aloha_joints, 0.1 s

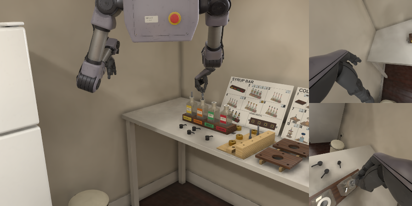R joints 34 1 59 31 -87 -75, 571 -200 219, -6 -10 -99, 25 96 -11, 0, tips 15 37 124, 20 48 125, 5 53 125, -12 43 56, -28 40 50. L joints -5 20 128 15 -84 13, 430 331 356, 0 0 -100, -100 0 0, 96, tips 15 12 123, 26 -105 124, 5 -106 125, -16 -106 122, -40 -102 103. Torso joints 692. Base. Camera -1281 -78 703, 95 9 -29, 8 -100 -4
[-0.092, 0.357, 2.240, 0.262, -1.473, 0.219, 1.00, 0.015, 0.012, 0.123, 0.026, -0.105, 0.124, 0.005, -0.106, 0.125, -0.016, -0.106, 0.122, -0.040, -0.102, 0.103, 0.597, 0.016, 1.033, 0.539, -1.522, -1.303, 0.00, 0.015, 0.037, 0.124, 0.020, 0.048, 0.125, 0.005, 0.053, 0.125, -0.012, 0.043, 0.056, -0.028, 0.040, 0.050, 0.692, 0.000, 0.000, 0.000]

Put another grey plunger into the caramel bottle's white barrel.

[-0.094, 0.359, 2.241, 0.263, -1.472, 0.221, 1.00, 0.015, 0.012, 0.123, 0.026, -0.105, 0.124, 0.005, -0.106, 0.125, -0.016, -0.106, 0.122, -0.040, -0.102, 0.103, 0.602, 0.014, 0.988, 0.537, -1.487, -1.324, 0.00, 0.016, 0.046, 0.121, 0.020, 0.046, 0.124, 0.005, 0.047, 0.121, -0.012, 0.042, 0.056, -0.027, 0.040, 0.051, 0.692, 0.000, 0.000, 0.000]
